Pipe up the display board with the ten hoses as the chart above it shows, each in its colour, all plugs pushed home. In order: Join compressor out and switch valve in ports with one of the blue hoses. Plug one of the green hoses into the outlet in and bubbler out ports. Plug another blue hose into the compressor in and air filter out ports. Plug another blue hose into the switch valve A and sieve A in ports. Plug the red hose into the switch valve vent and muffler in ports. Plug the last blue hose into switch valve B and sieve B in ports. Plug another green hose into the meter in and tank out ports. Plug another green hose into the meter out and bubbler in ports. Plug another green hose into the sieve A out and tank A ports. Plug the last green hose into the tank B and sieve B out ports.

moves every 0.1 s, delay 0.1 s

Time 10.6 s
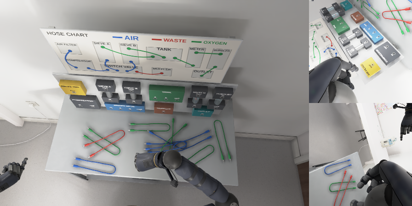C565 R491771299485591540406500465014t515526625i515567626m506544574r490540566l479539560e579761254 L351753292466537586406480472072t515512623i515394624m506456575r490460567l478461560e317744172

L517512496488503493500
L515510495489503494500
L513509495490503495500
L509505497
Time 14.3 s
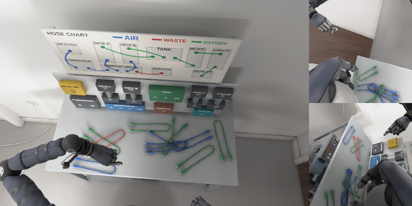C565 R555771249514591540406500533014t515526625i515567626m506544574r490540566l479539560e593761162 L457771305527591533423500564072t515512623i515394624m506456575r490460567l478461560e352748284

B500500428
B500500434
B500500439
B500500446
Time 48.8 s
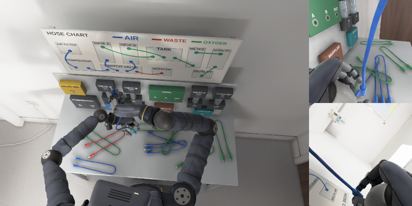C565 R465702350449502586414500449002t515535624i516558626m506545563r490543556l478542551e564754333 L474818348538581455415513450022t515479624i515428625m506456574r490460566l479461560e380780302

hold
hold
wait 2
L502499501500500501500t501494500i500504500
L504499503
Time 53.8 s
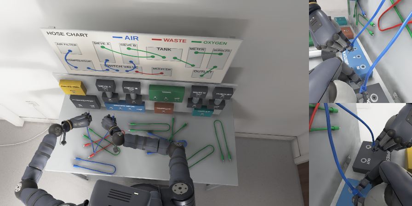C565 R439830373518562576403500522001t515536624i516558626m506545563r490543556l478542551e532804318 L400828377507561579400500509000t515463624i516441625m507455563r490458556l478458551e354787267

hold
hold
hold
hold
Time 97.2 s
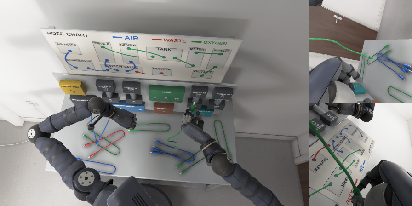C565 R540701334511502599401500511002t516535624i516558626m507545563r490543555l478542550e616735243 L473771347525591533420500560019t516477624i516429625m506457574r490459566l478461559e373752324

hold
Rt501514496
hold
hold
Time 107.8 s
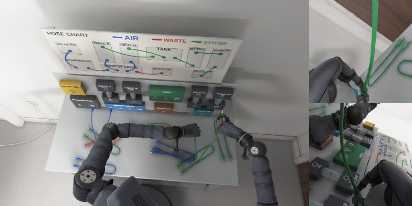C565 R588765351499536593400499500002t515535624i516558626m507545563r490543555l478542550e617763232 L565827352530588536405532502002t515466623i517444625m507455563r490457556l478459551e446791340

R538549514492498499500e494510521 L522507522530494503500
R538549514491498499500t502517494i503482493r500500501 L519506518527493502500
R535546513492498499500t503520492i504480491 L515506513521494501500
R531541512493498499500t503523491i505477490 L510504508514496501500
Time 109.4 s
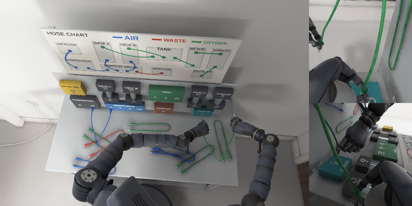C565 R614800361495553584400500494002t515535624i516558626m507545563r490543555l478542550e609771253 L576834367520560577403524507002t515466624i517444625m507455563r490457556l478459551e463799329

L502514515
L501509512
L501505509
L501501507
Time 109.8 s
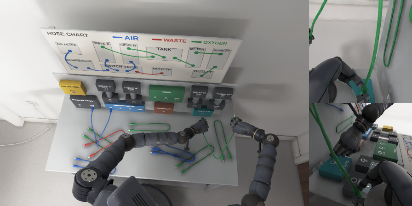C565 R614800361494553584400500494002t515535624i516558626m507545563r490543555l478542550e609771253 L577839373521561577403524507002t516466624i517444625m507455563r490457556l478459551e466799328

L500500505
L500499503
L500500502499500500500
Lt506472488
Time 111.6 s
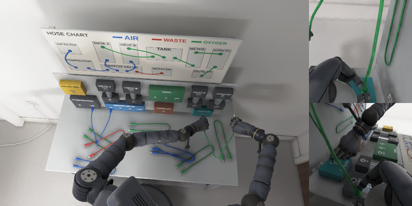C565 R614800361494553584400500494002t515535624i516558626m507545563r490543555l478542550e609771253 L578839375521561576403524507002t518467624i517444625m507455563r490457556l478459551e467798328

L500499503
L500500504
L500500504
hold
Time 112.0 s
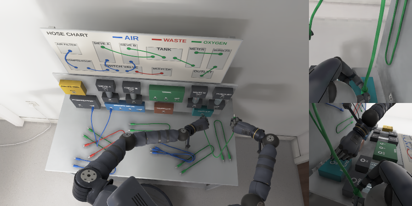C565 R614800361494553584400500494002t515535624i516558626m507545563r490543555l478542550e609771253 L578839376521561576403524507002t518466624i517444625m507455563r490457556l478459551e468797329

hold
hold
hold
hold
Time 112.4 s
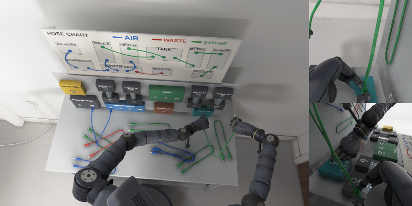C565 R614800361494553584400500494002t515535624i516558626m507545563r490543555l478542550e609771253 L578839376521561576403524507002t518466624i517444625m507455563r490457556l478459551e468797329

hold
hold
Lt501472488i505529484
hold
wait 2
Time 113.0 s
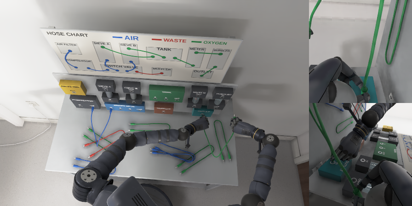C565 R614800361494553584400500494002t515535624i516558626m507545563r490543555l478542550e609771253 L578839376521561576403524507002t517467624i516444625m507455563r490457556l478459551e468797329

hold
L498502500505505500500e494500503
L496503500509509499500
L496503504506507499500
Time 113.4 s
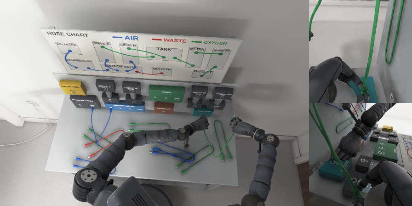C565 R614800361494553584400500494002t515535624i516558626m507545563r490543555l478542550e609772253 L578839376526556579404524515002t517467624i516444625m507455563r490457556l478459551e465798329

L497502508502502500500
L497501510
L498501511501499501500
L497502513
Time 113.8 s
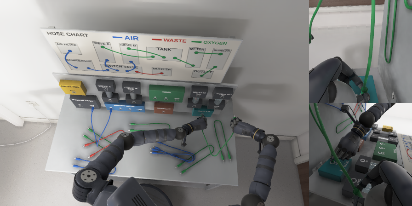C565 R614800360495553585400500494002t515535624i516558626m507545563r490543555l478542550e609771253 L578840378528555579404523518002t517466624i517444625m507455563r490457556l478459551e465798329

L496502516
L495502517
L496502518t499473488
Lt501472488
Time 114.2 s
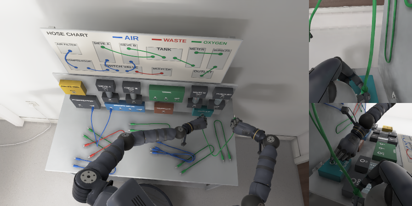C565 R614800360495553585400500494002t515535624i516558626m507545563r490543555l478542550e609771253 L578840379529555579405524519001t518466623i517444625m507455563r490457556l478459551e466797330

L496502515
L498501506
L500500500500499500500
L501500498
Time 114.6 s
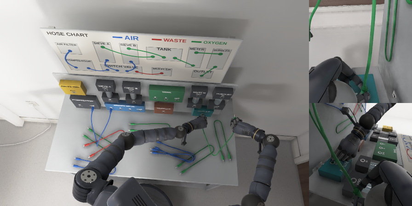C565 R614800361494553585400500494002t516535624i516558626m507545563r490543555l478542550e609771253 L578839379528555579404523518001t518466623i517444625m507455563r490457556l478459551e466797330

L501499498
hold
R500499499 L501499498500501500500
hold
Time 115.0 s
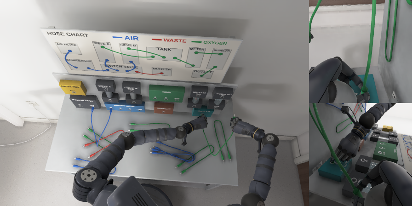C565 R614800361494553584400500493002t516535624i516558626m507545563r490543555l478542550e609771254 L578839379528555579404524517002t517466624i516444625m507455563r490457556l478459551e466797329

R500499499
hold
Rt501515495
hold
hold
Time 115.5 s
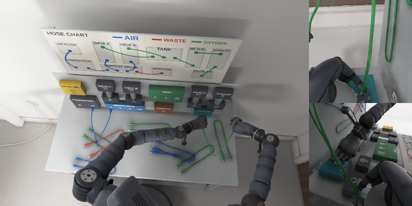C565 R614800361494553584400500494002t515535624i516558626m507545563r490543555l478542550e609771253 L578839379528555579404524518002t517467624i516444625m507455563r490457556l478459551e466797330

Lt501479492i504521490
R500500500 L500499498t500494498i501506498
R499500500 L500499499t500501500i500499500
Lt500502500i500498500
Lt500503500i500497500
Lt500503500i500495500m500500501r500500501
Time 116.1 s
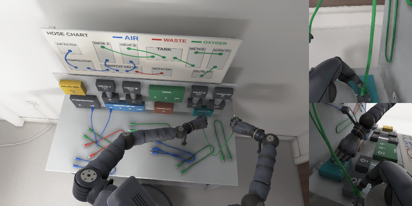C565 R614800361494553584400500494002t515535624i516558626m507545563r490543555l478542550e609772253 L578839379529555579405524518006t517470624i516442625m507455563r490457556l478459551e466797330

Lt499510500i499488500m500501505r500501502l500501504
Lt499507500m500501504r500502506l500501503
Lt498503500m500501507r500501504l501502505
L499500500l501501504
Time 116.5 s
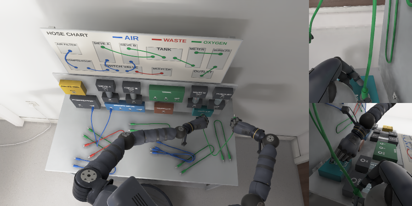C565 R614800361494553584400500494002t515535624i516558626m507545563r490543555l478542550e609772253 L578839379529555579405524518018t516477624i515432625m507456567r490459559l478459554e466797330

Lm500500502r500502503l501501504
Lm500500502r500502503l500500502
Lr500501503l500500502
L499497499m499500502
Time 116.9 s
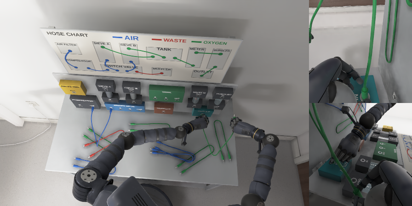C565 R614800361494553584400500494002t515535624i516558626m507545563r490543555l478542550e609772253 L578839379529555579405524518019t515477624i515430625m507457572r490461564l478461559e465797330

L497492497m499499502r500499502
L495485494
L492480490
L487474487
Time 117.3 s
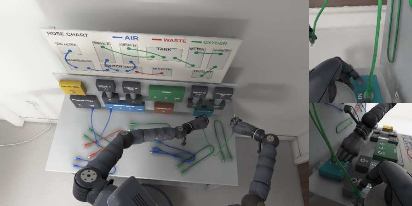C565 R614800361494553584400500494002t515535624i516558626m507545563r490543555l478542550e609772253 L577836377529555579405524518019t515477624i515429625m506456574r490460566l478461560e463796332

R498499500499500500500 L481468484499501500500
R493499502496501498500 L471465483498502501500e466480523
R486498503492501495500 L460466483496504503500
R475498505486502492500e503484503 L450466484494506505500
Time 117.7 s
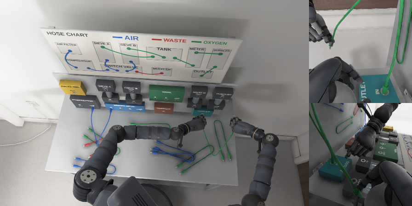C565 R613800361495555583400500494002t515535624i516558626m507545563r490543555l478542550e609771253 L569823371530556578405524519019t515477624i515429625m506456574r490460566l478461560e452791339

R465498506482503490500e502478509 L444467485493508506500
R461497507480504489500t501516494i503484494 L441467487492509506500
R463497507481505490500t501519493i503481492 L439467488492510507500
R473498505485504493500t502522492i504478491 L439468487492510508500
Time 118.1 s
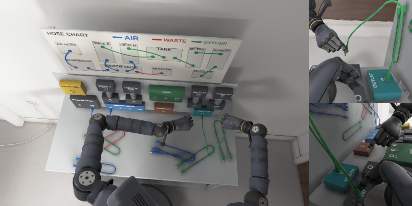C565 R600800363507573567401513496002t515535624i516558626m507545563r490543555l478542550e610763257 L546809364533565569406519528019t515477624i515429625m506456574r490460566l478461560e428775348

R483499503490503495500t501514495i502486495 L440468487492509508500
R493499501 L441468487492509508500
L442468487492509508500
L443468487492508508500
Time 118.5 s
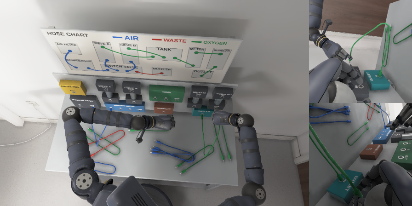C565 R592800364517582554402521498002t514535624i516558626m507545563r490543555l478542550e607758264 L520796358534575556409512539019t515477624i515429625m506456574r490460566l478461560e403752346

L443469488493508508500
L442468488493508509500
L442468488493509509500
L447470488494508508500
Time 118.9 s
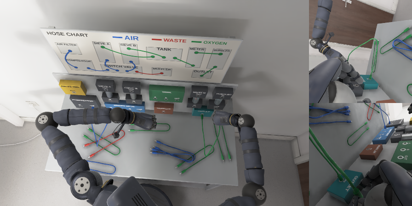C565 R593800364517582555402521498002t514535624i516558626m507545563r490543555l478542550e607758264 L492782350530585543414505550019t515477624i515429625m506456574r490460566l478461560e378742329

L455475489495507507500
L467481493496505506500
L479487497497503504500
L490493500
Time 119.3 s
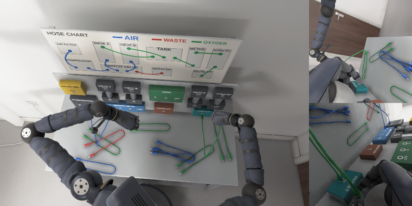C565 R592800364517582555402521498002t514535624i516558626m507545563r490543555l478542550e607758264 L474772346526590535419501558019t515477624i515429625m506456574r490460566l478461560e370743321

L497498501
hold
Rt503514496 L500500500
hold
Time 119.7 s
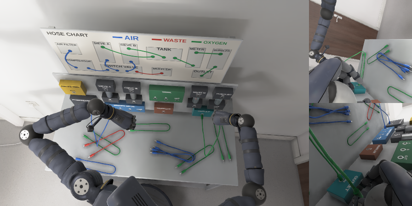C565 R593800364517582555402521498002t514535624i516558626m507545563r490543555l478542550e607758264 L473771346525590534419501559019t515477624i515429625m506456574r490460566l478461560e370743320

hold
hold
hold
hold
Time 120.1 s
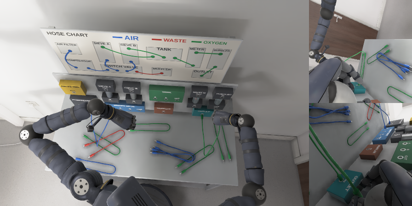C565 R593800364517582555402521498002t515535624i516558626m507545563r490543555l478542550e607758264 L473771346525590534419500559019t515477624i515429625m506456574r490460566l478461560e370743320

hold
hold
hold
hold
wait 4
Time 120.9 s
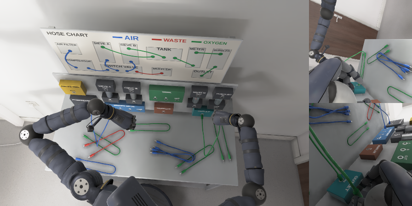C565 R593800364517582555402521498002t515535624i516558626m507545563r490543555l478542550e607758264 L473771346525590534419500559019t515477624i515429625m506456574r490460566l478461560e370743320

hold
hold
hold
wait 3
Rt501515495
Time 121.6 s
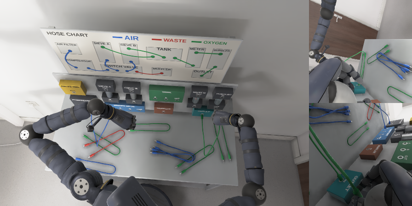C565 R593800364517582555402521498002t515535624i516558626m507545563r490543555l478542550e607758264 L473771346525590534419500559019t515477624i515429625m506456574r490460566l478461560e370743320

hold
R499501501
R499505503499500500500
R499511507499501500500
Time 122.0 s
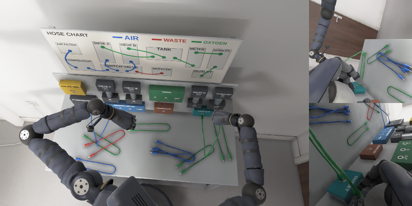C565 R592801365517582554402521498002t515535624i516558626m507545563r490543555l478542550e607759264 L473771346525590534419500559019t515477624i515429625m506456574r490460566l478461560e370743320

R498516511499502500500
R498518514499502500500
R498515515
R499511513499501500500
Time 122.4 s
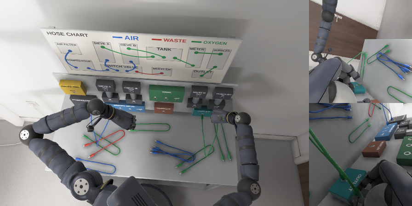C565 R592808370518583553402521500002t515535624i516558626m507545563r490543555l478542550e602761270 L473771346525590534419500559019t515477624i515429625m506456574r490460566l478461560e370743320

R500506510
R500502507
R500500505
R500499504
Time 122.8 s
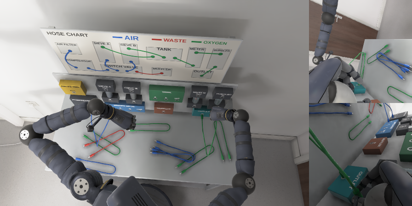C565 R592810374518584552402520501002t515535624i516558626m507545563r490543555l478542550e599762274 L473771346525590534419500559019t515477624i515429625m506456574r490460566l478461560e370743320

hold
hold
R501500500
hold
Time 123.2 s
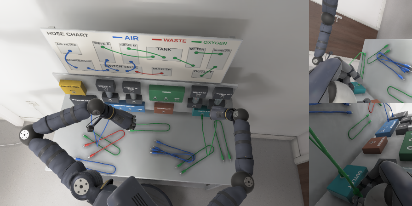C565 R592810374518584552402521501002t515535624i516558626m507545563r490543555l478542550e598761275 L473771346525590534419501559019t515477624i515429625m506456574r490460566l478461560e370743320

hold
hold
hold
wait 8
R500499501
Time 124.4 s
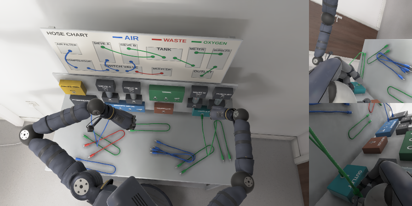C565 R592810374518583552402521501002t515535624i516558626m507545563r490543555l478542550e598761275 L473771346525590534419500559019t515477624i515429625m506456574r490460566l478461560e370743320

R500499503
R500499504
R500500504
R500500503
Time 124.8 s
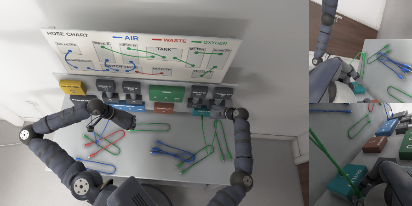C565 R592809376518584552402521501002t515535624i516558626m507545563r490543555l478542550e597761277 L473771346525590534419500559019t515477624i515429625m506456574r490460566l478461560e370743320

hold
hold
hold
R500500501
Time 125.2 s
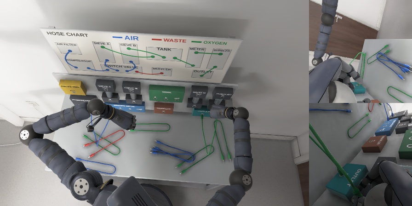C565 R592809376518583552402521501002t515535624i516558626m507545563r490543555l478542550e596761277 L473771346525590534419500559019t515477624i515429625m506456574r490460566l478461560e370743320

hold
hold
hold
R501500504501500500500
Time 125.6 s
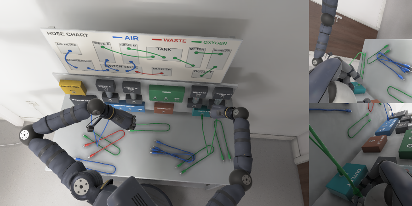C565 R592809376518584552402521501002t515535624i516558626m507545563r490543555l478542550e596761277 L473771346525590534419500559019t515477624i515429625m506456574r490460566l478461560e370743320

R502500508
R501500510t502516494i503485494
R501500510t501519493i503481493
R501501511501500499500t501522491i504479491
